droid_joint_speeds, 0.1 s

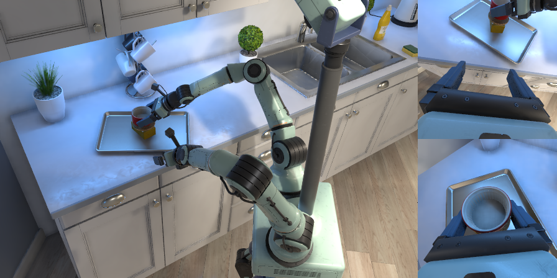R joints -131 -28 -139 96 107 -7 33, 569 -357 84, 81 4 -59, 5 -100 0, 89. L joints -11 20 23 118 125 -6 23, 403 -101 123, 47 -60 -64, -79 -62 0, 94. Torso joints 326. Camera 181 862 1070, 6 -75 -66, -99 -12 4

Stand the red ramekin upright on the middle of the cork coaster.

[0.00, -0.07, -0.01, 0.02, -0.61, 0.02, 0.56, 0.16, 0.00, 0.00, 0.00, 0.00, 0.00, 0.00, 0.00, 0.00, 0.000]
